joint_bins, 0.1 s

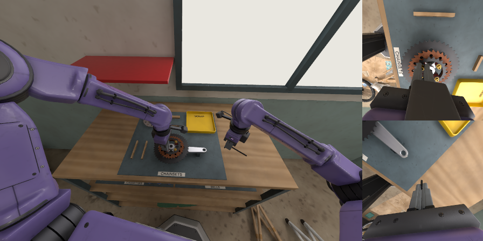R joints 79 41 108 108 -48 -129 -131, 470 -129 124, 0 0 -100, 89 -45 0, 4. L joints 150 20 26 122 -29 -53 152, 418 159 93, 0 0 -100, 100 1 0, 8. Torso joints 730. Base. Head 13 46. Camera 129 18 598, 68 15 -72, 22 -98 0

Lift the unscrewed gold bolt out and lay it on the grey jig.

128 128 128 128 128 128 128 0 131 129 128 128 130 125 128 0 128 128 128 128 128 128
